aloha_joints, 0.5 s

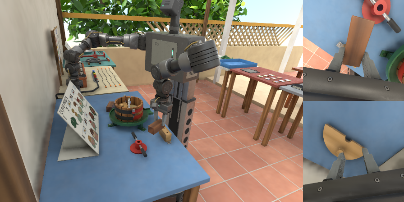R joints 94 48 -119 80 -65 7 95, 550 -451 918, 0 0 -100, -46 89 0, 40. L joints 103 33 -122 136 -65 -10 16, 373 237 962, 0 0 -100, 15 -99 0, 39. Torso joints 807. Base. Camera 978 794 1471, -63 -65 -43, -74 68 5
[1.793, 0.582, -2.124, 2.366, -1.133, -0.169, 0.275, 0.36, 1.643, 0.832, -2.075, 1.393, -1.136, 0.127, 1.666, 0.36, 0.807, 0.000, 0.000, 0.000]

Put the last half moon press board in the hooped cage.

[1.793, 0.582, -2.124, 2.368, -1.133, -0.169, 0.277, 0.00, 1.562, 0.769, -2.058, 1.110, -1.117, 0.202, 1.740, 0.36, 0.807, 0.000, 0.000, 0.000]
